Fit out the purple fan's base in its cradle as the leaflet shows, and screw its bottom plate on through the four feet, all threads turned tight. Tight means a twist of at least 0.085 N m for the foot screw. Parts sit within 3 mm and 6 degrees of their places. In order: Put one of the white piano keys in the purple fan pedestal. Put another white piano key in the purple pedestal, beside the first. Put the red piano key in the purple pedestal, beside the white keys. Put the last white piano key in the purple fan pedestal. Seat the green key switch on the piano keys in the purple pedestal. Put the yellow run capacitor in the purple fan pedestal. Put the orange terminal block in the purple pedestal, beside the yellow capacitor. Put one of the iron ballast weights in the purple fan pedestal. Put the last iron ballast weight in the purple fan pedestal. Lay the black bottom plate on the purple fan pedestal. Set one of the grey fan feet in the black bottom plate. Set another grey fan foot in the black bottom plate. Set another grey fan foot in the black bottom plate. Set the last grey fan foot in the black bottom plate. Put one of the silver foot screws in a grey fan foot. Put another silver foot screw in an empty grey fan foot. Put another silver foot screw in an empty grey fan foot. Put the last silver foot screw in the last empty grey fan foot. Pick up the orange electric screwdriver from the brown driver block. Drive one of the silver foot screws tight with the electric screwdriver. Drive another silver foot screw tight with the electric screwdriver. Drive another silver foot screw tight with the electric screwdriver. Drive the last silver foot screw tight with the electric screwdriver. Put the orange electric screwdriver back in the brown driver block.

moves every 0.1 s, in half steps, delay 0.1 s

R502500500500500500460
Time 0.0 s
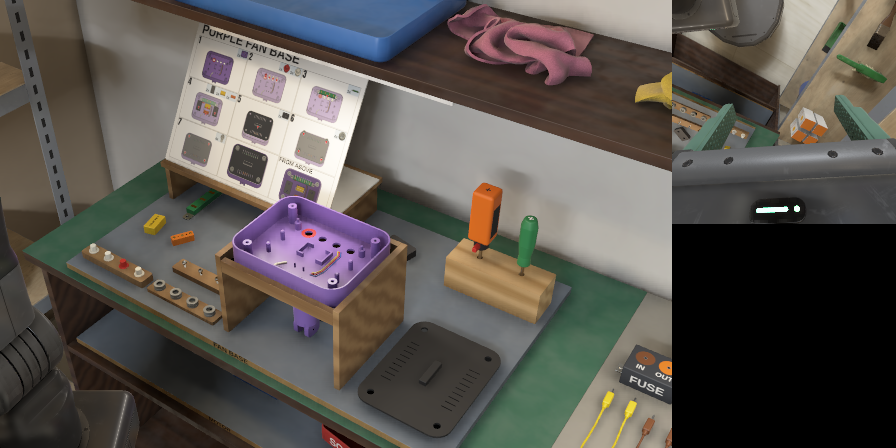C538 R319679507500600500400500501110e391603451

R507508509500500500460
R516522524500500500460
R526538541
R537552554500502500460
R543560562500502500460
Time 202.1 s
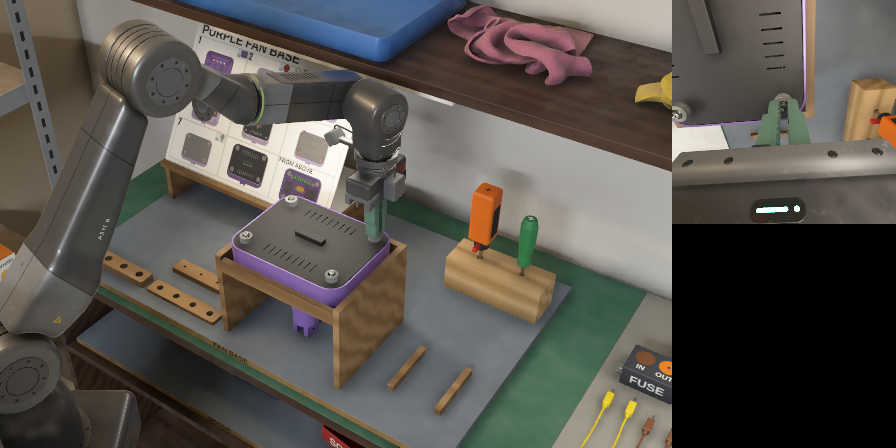C538 R511724539501600500557500582008e436626499

R498498498500500500507
hold
hold
hold
hold
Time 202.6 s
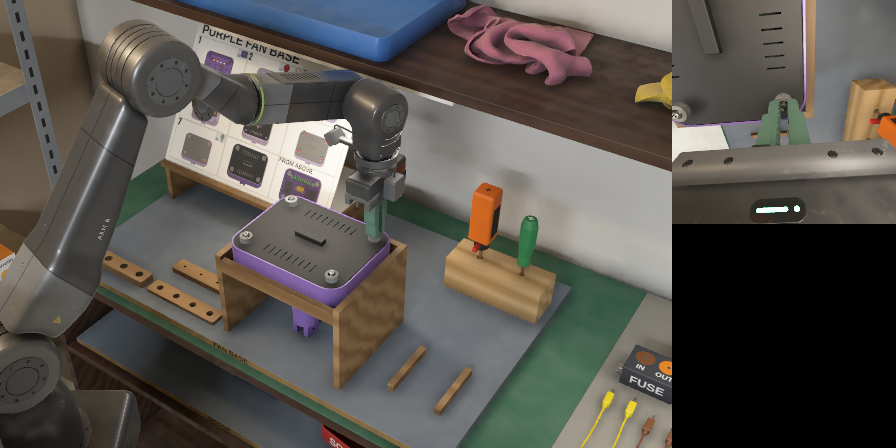C538 R511724539501600500557500582014e436626499

hold
hold
R498492498
R498484498
R498486500
hold
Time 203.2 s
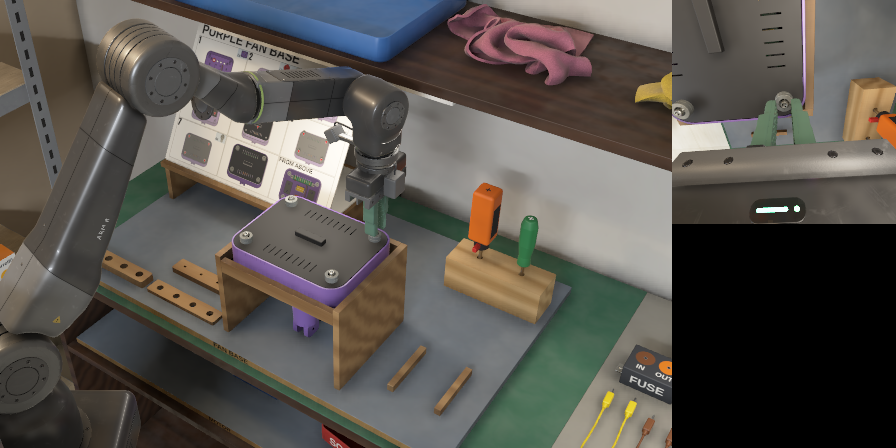C538 R511722538501600500557500582015e436626498

hold
hold
R502488498502496498540
R508482501506490497540
R516486503509486495540
R522494506511480491540
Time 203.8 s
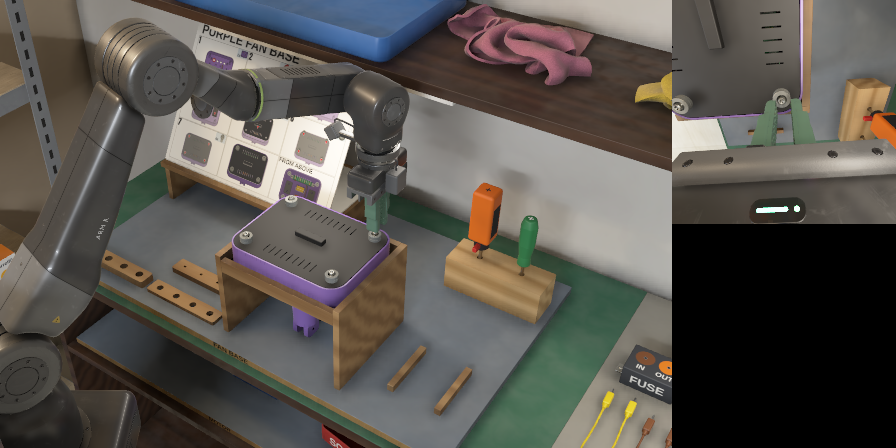C538 R512720539502600502554497584015e435625497

R527500509513474489535
R529504509513472487500
R531506511513472485500
R529506511514470483500
R529506511514470483500
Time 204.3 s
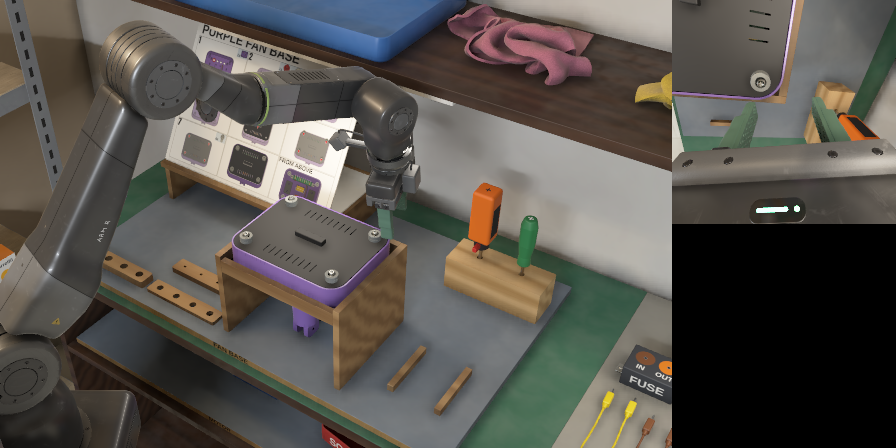C538 R520721542510598515532483593060e437626496

R529506509512472483500
R527506511510472483500
R525504510510470481500
R525504510510470481500
R525504510508472481500
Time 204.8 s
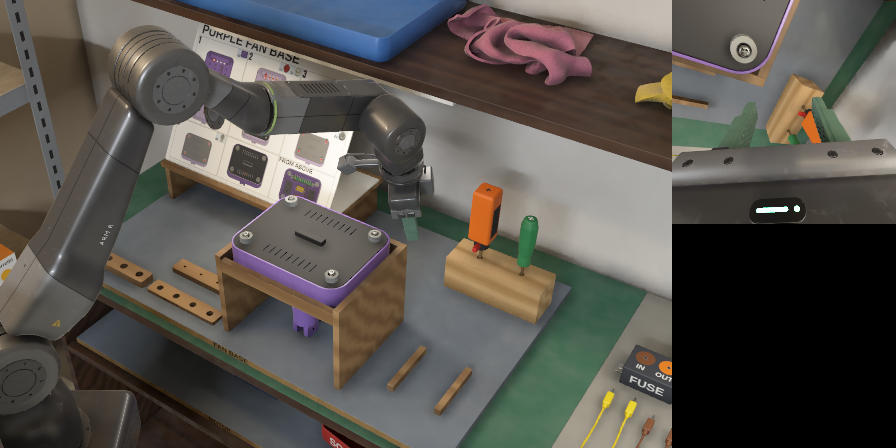C538 R528723545519594529501470595060e440627494

R527504511508472479500
R525502510508472477500
R525502508506474476500
R525504508506474476500
R525504510506474476500
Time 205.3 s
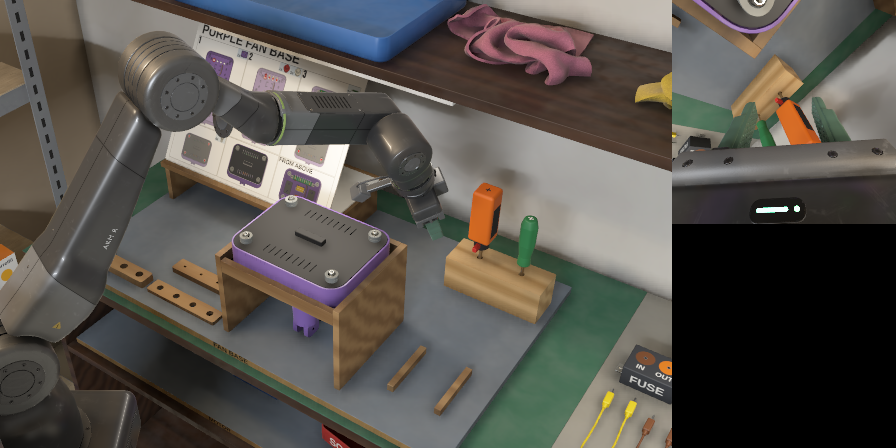C538 R536724548528586542470467589060e443628493

R525502510504474476500
R525502510504476474500
R527502509506476474500
R527502509505478472500
R527502509505478472500
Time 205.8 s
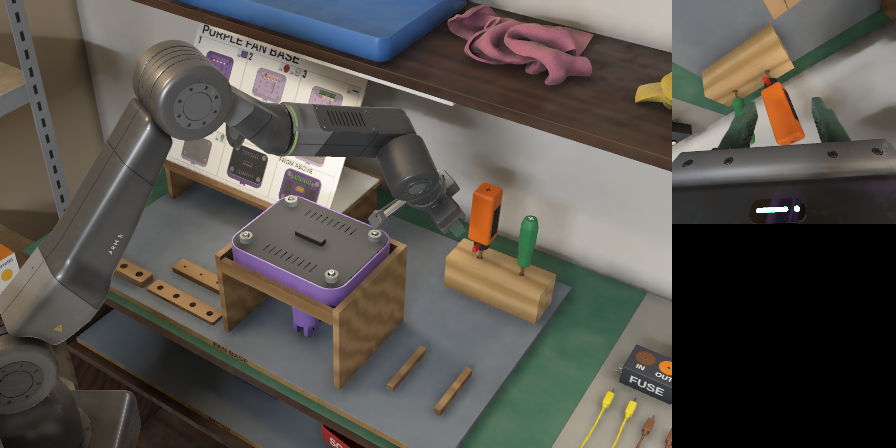C538 R544726551535577554442473577060e447631492

R525502510505478472500
R527502509505480470500
R527502511503480470500
R527504513503482472500
R525506514504486476500
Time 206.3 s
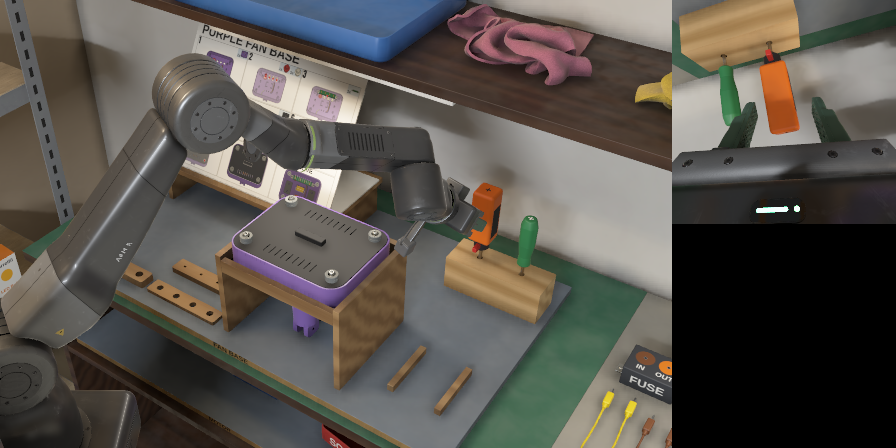C538 R552727554543564564423489563060e453636491

R523510516504490480500
R518512520501494488500
R514514521501496494500
R507506515
hold
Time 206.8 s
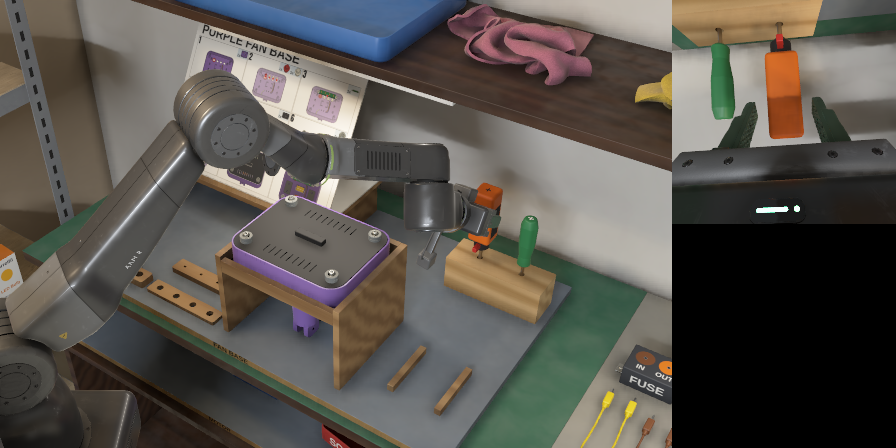C538 R558730559546556569417500556060e458642493

R498496498
hold
hold
hold
R507510511500502500500
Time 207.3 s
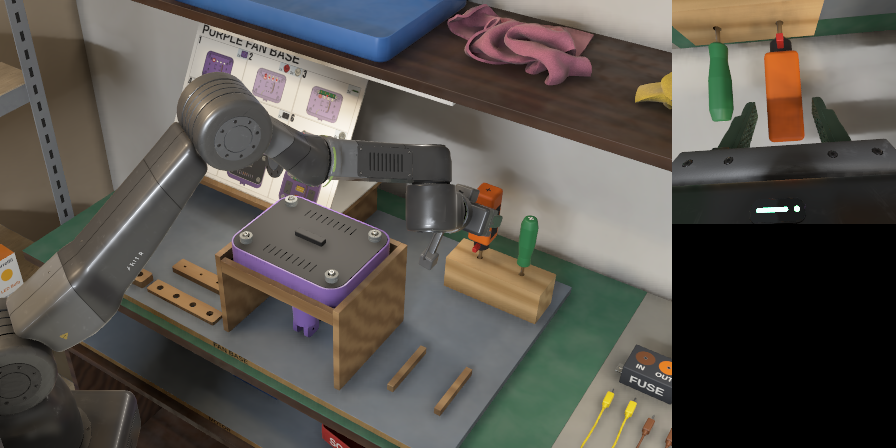C538 R559731560546556569417500556060e459643493

R516524526
R521534536500502502500
R523530536
R519524530
R512516521
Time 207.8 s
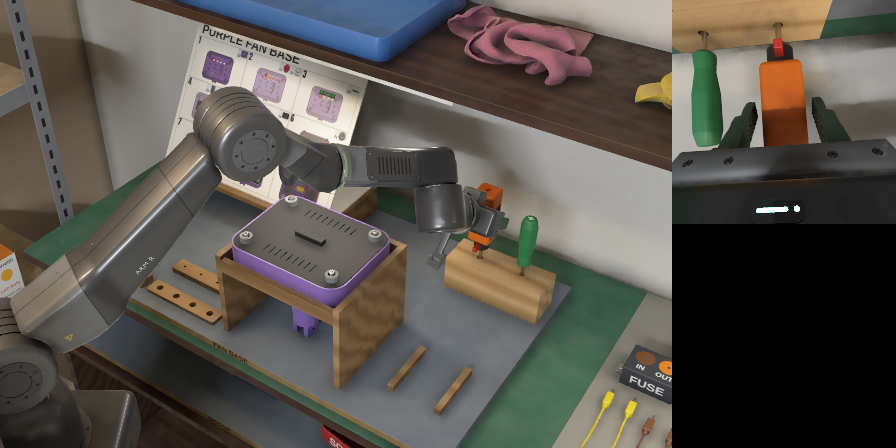C538 R564738568546556568418499557060e463651498

R505506509
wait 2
R498498498
R498498498500500500460
R498498498500500500460
R498498498500500498460
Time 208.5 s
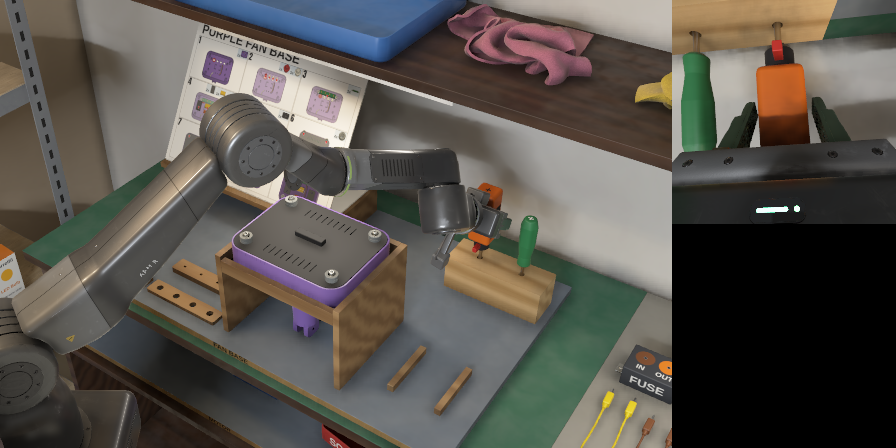C538 R565740570546556568418499557060e464654500

hold
R498498500500500500460
R498496498500500500490
R498494498502500500490
R498476498502502500490
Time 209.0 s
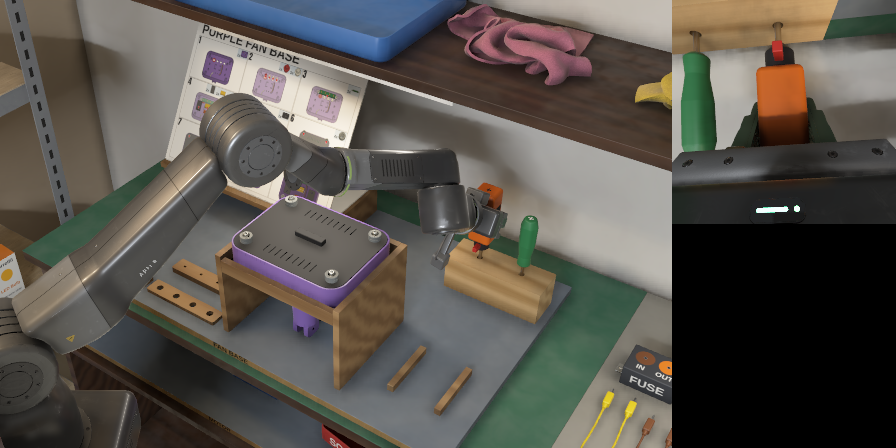C538 R565740570547556568418499557042e464654500

R498458498
R494448495502500498500
R493450491504500496500
R493456489507500495500
R491464487509500493500
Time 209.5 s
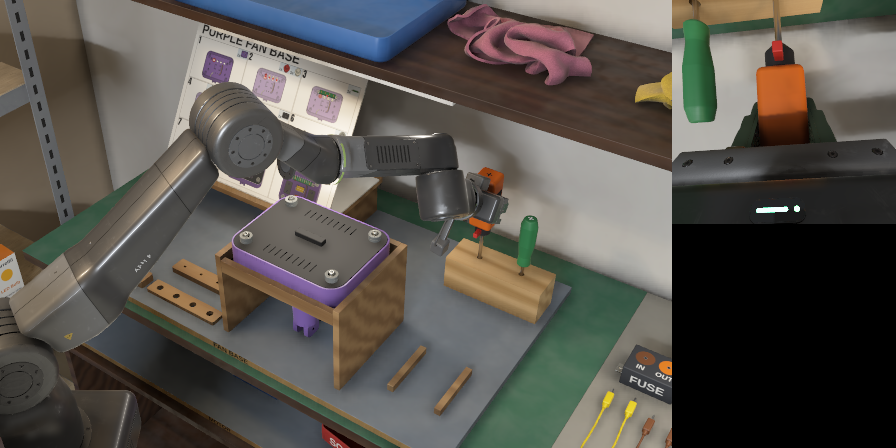C538 R565730569548554569418499557042e461649499

R488470483513500491500
R484470478515500489500
R482468474515500489500
R478464472513498491500
R467458471507494495500
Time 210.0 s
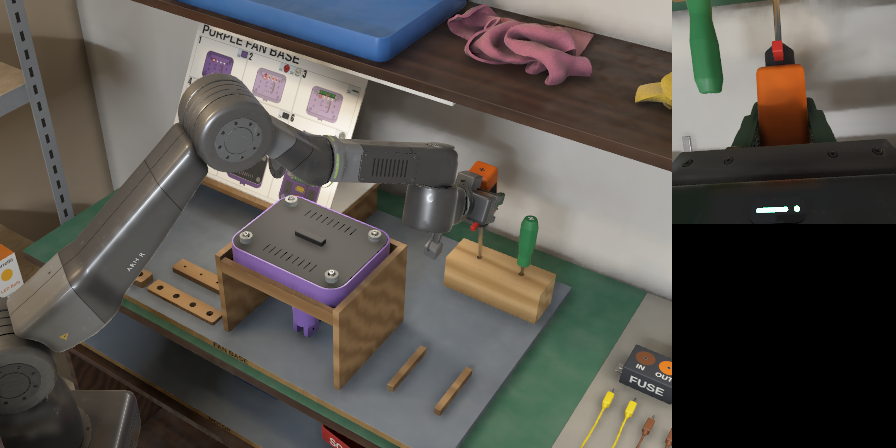C538 R561722564553541575418500558042e459642492

R453454470496488500500
R436454474488478501500
R426456479486470501500
R423458481486468499500
R423458481486466497500
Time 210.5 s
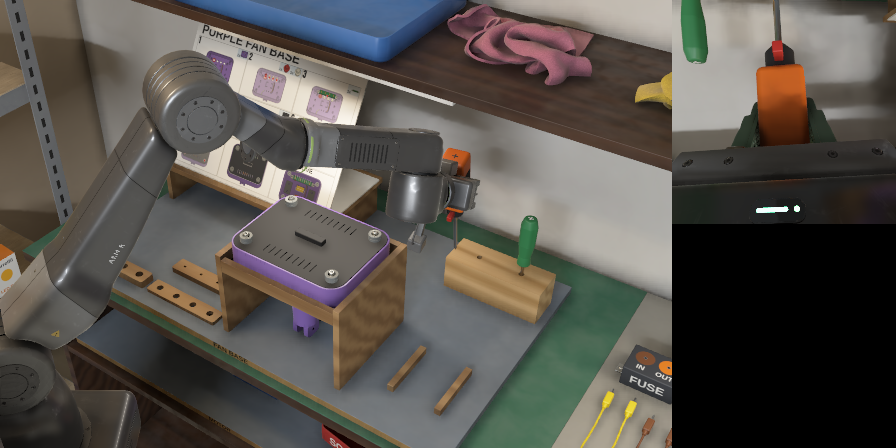C538 R546710557539545581409504542042e450631485

R426458479488464497500
R428456479490464495500
R430454480493464493500
R430448480494464495500
R432444478494462499500
